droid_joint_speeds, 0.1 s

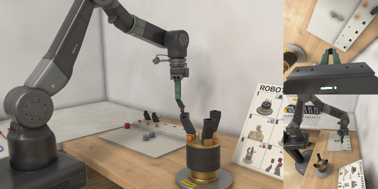R joints 8 44 67 -1 71 52, 624 -152 207, -2 -1 -100, 86 51 -3, 13. Torso joints 529. Base. Camera -394 -896 466, 72 67 -19, 67 -74 -4

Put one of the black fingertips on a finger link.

[0.43, -0.23, 0.13, 0.02, 0.12, -1.26, 1.00, 0.000, 0.000, 0.000, 0.00]
